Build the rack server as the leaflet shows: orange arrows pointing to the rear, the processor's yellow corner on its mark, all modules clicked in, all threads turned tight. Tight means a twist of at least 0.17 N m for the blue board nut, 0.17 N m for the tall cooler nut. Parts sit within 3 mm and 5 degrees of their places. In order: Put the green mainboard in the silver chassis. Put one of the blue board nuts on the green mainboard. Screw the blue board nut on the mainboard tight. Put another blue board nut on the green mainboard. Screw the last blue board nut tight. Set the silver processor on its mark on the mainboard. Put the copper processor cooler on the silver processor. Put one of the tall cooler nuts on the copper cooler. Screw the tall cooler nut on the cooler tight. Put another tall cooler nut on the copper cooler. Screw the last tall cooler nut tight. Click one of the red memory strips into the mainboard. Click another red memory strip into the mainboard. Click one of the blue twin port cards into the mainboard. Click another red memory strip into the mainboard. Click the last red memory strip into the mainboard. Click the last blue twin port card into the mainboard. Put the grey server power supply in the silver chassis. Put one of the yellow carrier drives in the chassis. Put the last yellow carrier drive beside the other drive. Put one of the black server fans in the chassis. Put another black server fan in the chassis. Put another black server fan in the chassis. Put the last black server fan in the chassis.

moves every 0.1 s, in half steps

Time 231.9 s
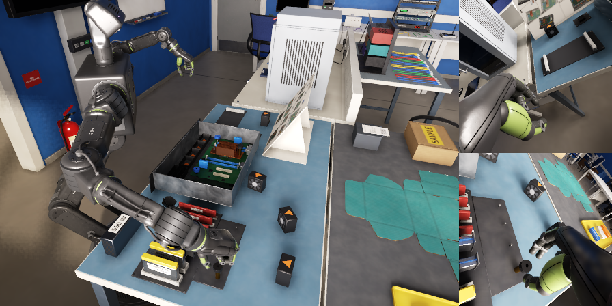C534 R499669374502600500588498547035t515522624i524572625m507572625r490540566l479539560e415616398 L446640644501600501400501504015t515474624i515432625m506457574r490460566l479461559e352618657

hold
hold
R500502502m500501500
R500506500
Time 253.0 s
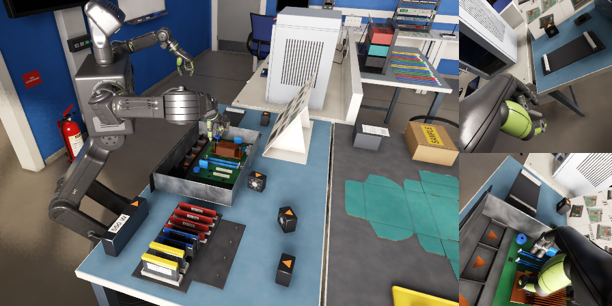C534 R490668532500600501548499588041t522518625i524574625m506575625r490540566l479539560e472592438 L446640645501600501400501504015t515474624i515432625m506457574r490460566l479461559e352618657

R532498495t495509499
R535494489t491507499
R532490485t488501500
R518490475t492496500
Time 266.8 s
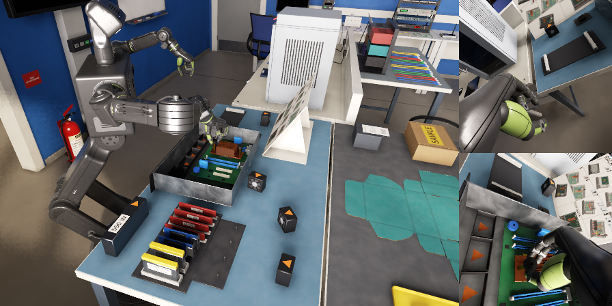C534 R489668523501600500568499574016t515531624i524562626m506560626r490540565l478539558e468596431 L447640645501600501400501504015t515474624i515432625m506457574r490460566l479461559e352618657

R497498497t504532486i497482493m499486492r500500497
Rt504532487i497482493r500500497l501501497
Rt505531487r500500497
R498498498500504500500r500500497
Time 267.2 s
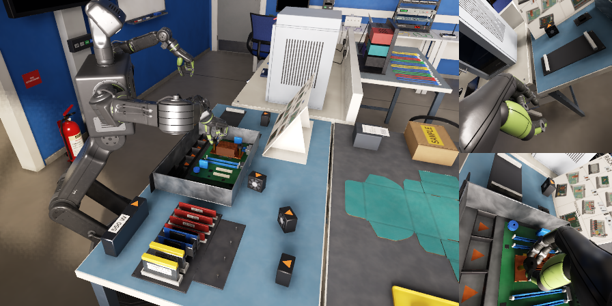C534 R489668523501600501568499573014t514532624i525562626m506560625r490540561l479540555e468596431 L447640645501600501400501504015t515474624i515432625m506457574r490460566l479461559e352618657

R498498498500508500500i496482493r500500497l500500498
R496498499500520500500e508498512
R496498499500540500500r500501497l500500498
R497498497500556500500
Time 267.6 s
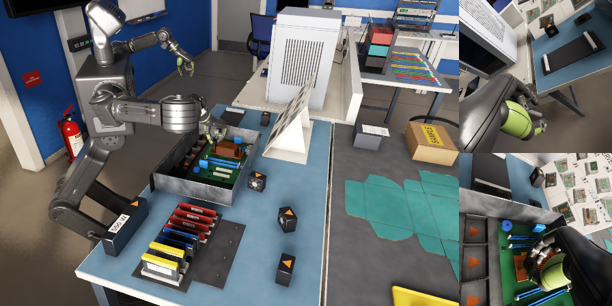C534 R489668523500600500582499557013t512532624i525561626m506560625r490540558l479540553e470596434 L447640645501600501400501504015t515474624i515432625m506457574r490460566l479461559e352618657

R498498498500564500500e530500550
R498498500500566500500t509530487m499485492r499501499l500501499
R498498498500568500500
R498498498500568500500t512530487r500501499l500501499e529498572
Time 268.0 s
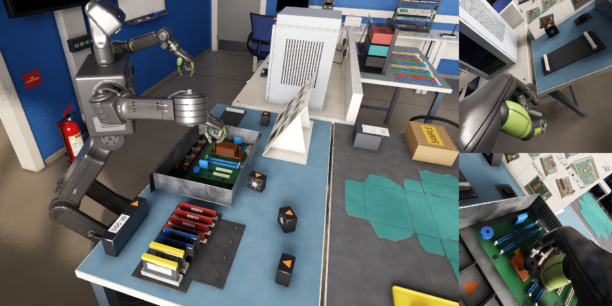C534 R489668522500600501599500510012t509533623i526561625m505559624r490541557l478541552e476597445 L447640645501600501400501504015t515474624i515432625m506457574r490460566l479461559e352618657

R500496498500566500500
R500496498500556500500t514530487i495482493m501487494r500501499l500501499
R500496498500542500500
R500496498500526500500t516530487m500487494r499501499
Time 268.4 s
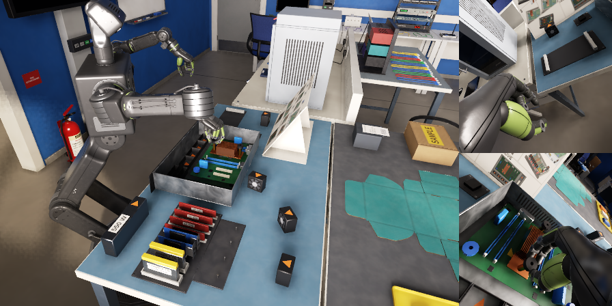C534 R489668522501600500597499474012t508533623i526561626m507559624r490542556l478542551e480597457 L447640645501600501400501504015t515474624i515432625m506457574r490460566l479461559e352618657

R500496500500512500500
Rt517530487i494481492r500501500
hold
Rt519531487
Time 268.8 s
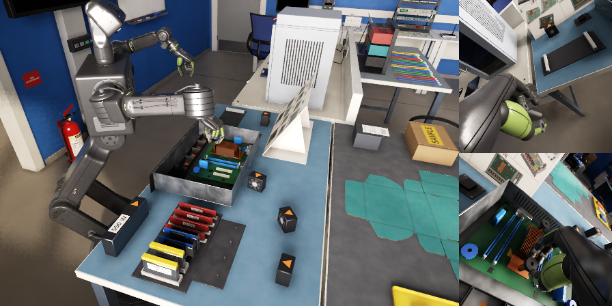C534 R489668522501600500596499472012t508533623i524562626m505558624r490543556l478542551e481598459 L447640645501600501400501505015t515474624i515432625m506457574r490460566l479461559e352618657

Rt510516495i498489496m500494497
Rt500501500i501499500m500501500
Rt498499500i503501500m500505501
R500498502t498497500i502503500m500507501
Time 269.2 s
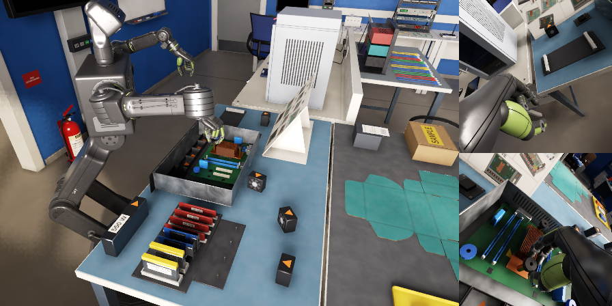C534 R489668522501600500596499471016t508530624i525564626m505560624r490543556l478542551e481598459 L447640645501600501400501505015t515474624i515432625m506457574r490460566l479461559e352618657

Rt502491499i501509499m500512500r500499502l500499501
Rt506490500i499509499m501511501r500496504l501497503
Rt507492500i499506500m501507501r500498506l500498504
Rt504498501i499501500r500499503l501498506
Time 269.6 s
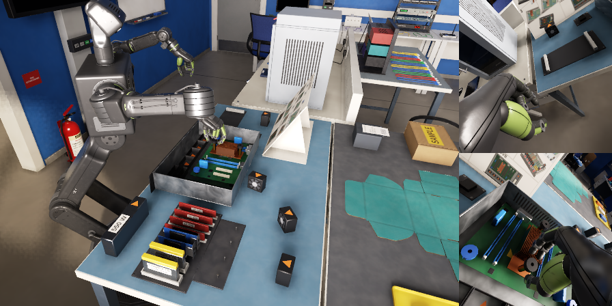C534 R489668523501600500596499471035t514521624i525572625m506571625r490540561l478540554e481598459 L447640645501600501400501504015t515474624i515432625m506457574r490460566l479461559e352618657

R498498498500498500500r500500502
R498498498500494500500t501502500i499499500r500500502l501500504
R498498498500476500500t501501500e493488478
R498498498500452500500r500500502l500500502
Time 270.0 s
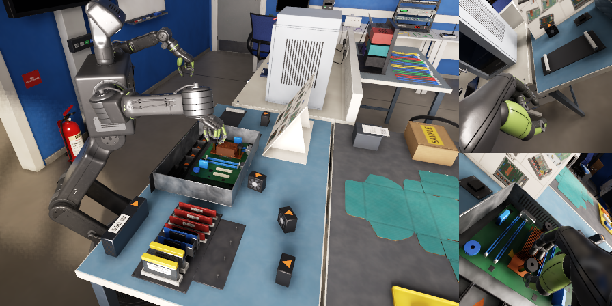C534 R489668523501600500599499484033t515522624i524571625m506571625r490540563l479539559e480597457 L447641645501600501400501504015t515474624i515432625m506457574r490460566l479461559e352618657

R499498496500430500500r500500502
R499498496500418500500r500500502e469498417
R499500496500412500500r500500502
R498498498502412500500
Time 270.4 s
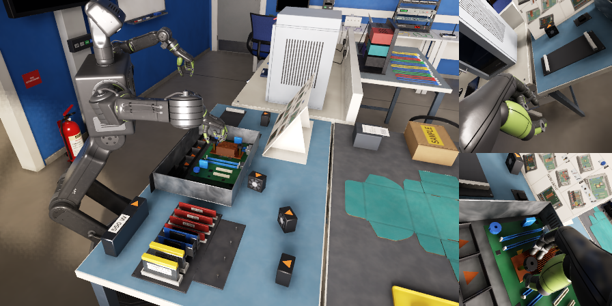C534 R489668522501600499590500544034t515522624i524571625m506571625r490540565l478539560e474596440 L447640645501600501400501505015t515474624i515432625m506457574r490460566l479461559e352618657

R498498498502424500500r500500501e463498443
R500498498502444498500
R500498498502466498500
hold
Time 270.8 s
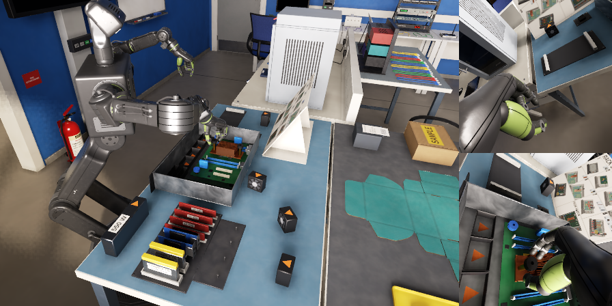C534 R489668523501600501568499573034t515522624i524571625m506571625r490540566l478539560e468596431 L447640645501600501400501504015t515474624i515432625m506457574r490460566l479461559e352618657

R500498498500498500500
hold
hold
Rt500505500i500495500m500495500
hold
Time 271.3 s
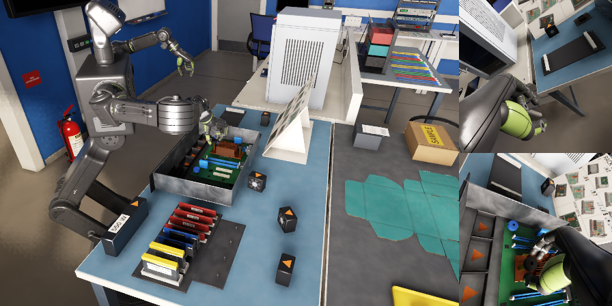C534 R489668523501600501568499573029t515524624i524569626m506569625r490540566l478539560e468596431 L447640645501600501400501504015t515474624i515432625m506457574r490460566l479461559e352618657

Rt500505500i500494500m500495500
Rt500504500i500494500m500495500
Rt500504500i500494500m500495500
Rt500504500i500499500m500495500
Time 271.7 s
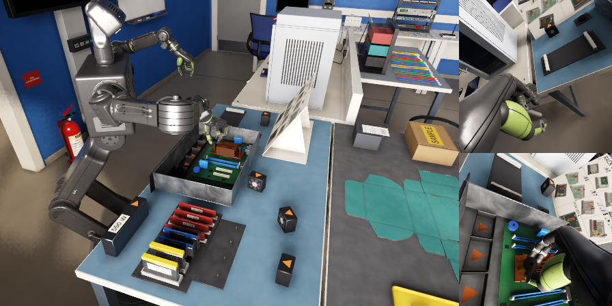C534 R489668523501600501568499573019t515529625i524564626m506562626r490540566l478539560e468596431 L447640645501600501400501504015t515474624i515432625m506457574r490460566l479461559e352618657

Rt500499500m500495500
Rt501506499i499495499m500497499
Rt502517495i498488497m500493497r500500498l501501498
Rt502523492i498486496m500491495r500500497
Rm500491495l501500497
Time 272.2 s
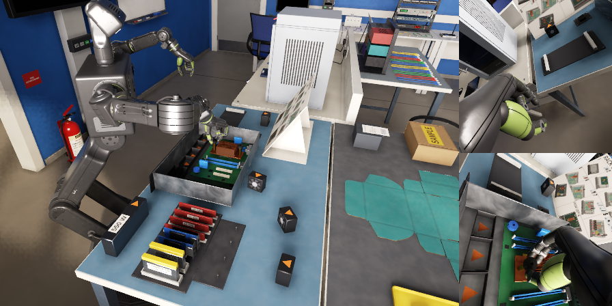C534 R489668523501600501568499573016t514531624i524562626m506561625r490540564l479540558e468596431 L447640645501600501400501504015t515474624i515432625m506457574r490460566l479461559e352618657

Rt503522492i498486495m499490495r500500497l501500497
R498498498500502500500r500500497
R498498500500508500500l500500498
R496498499500522500500m500492497r500500497l500500498
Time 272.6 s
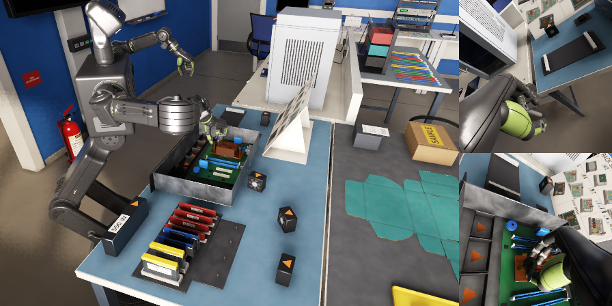C534 R489668523501600501571499570014t513531624i524562626m505559624r490540561l479540555e468596432 L447640645501600501400501504015t515474624i515432625m506457574r490460566l479461559e352618657

R496498499500540500500t504523492i497485495l500500498e517500526
R498498500500556500500t506525490i497483494m500490496r500501497l500501498
R498498498500564500500t508528489i496482493m500489495l500501498
R498498498500566500500t510530488i496482493m500487494e532498560
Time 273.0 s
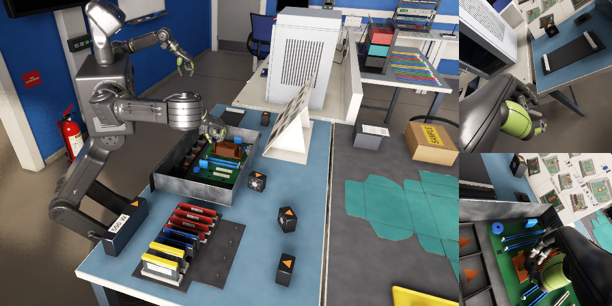C534 R488668523501600501594499535013t510532623i525561626m505560625r490541558l479541552e473597439 L447640645501600501400501504015t515474624i515432625m506457574r490460566l479461559e352618657

R499498496500568500500r499501498l500501498
R501498494500568500500t512529488m500486493
R499498496500566502500e524498567
R498498500500556502500t514529488m500488494r500502499
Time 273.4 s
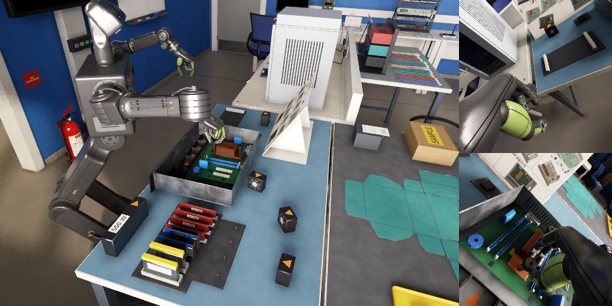C534 R489668522500600500599500487010t508534623i525561626m505556623r490542556l478541551e479597452 L447640645501600501400501505015t515474624i515432625m506457574r490460566l479461559e352618657

R498498502500542500500i496481492m500492496
R498498502500526500500
Rt518528488m500491496
hold
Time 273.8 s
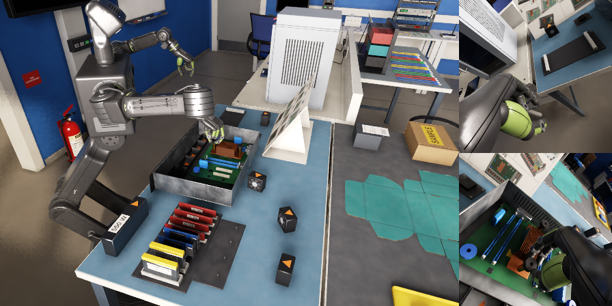C534 R489668522501600499596499472009t507535623i525561625m505557624r490543556l478541551e481597459 L447640645501600501400501505015t515474624i515432625m506457574r490460566l479461559e352618657

hold
Rt511514496i497490497m500495498
Rt499500500i500499500m499500500
Rt500498500i500502500m500502500
Rt500496500i500504500m500504500
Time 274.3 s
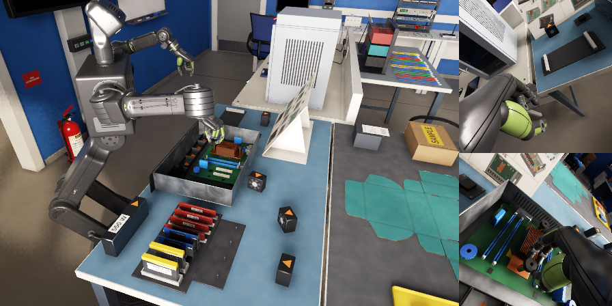C534 R489668522501600499596499472013t505533623i526563626m505559624r490543556l478541551e481597459 L447640645501600501400501504015t515474624i515432625m506457574r490460566l479461559e352618657

R498498500t504489500i500510499m500511500r500499502l500499501
Rt508487501i500511499m500514501r500496503l500498505
Rt508491502i499507500m501513501r500499505
Rt505497501m501505501r500499504
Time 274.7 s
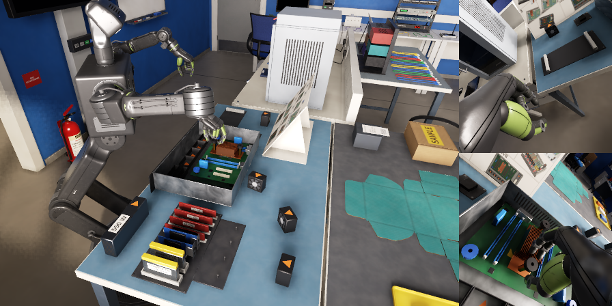C534 R489668523500600500596499472037t513521624i525573625m506573625r490541560l478539555e481597459 L447640645501600501400501504015t515474624i515432625m506457574r490460566l479461559e352618657

Ri499499500r500500506
Rt501501500i499499500r500499505l501500502
Rm500499500r500500504
Rt501500500r500500502
Rl500500502
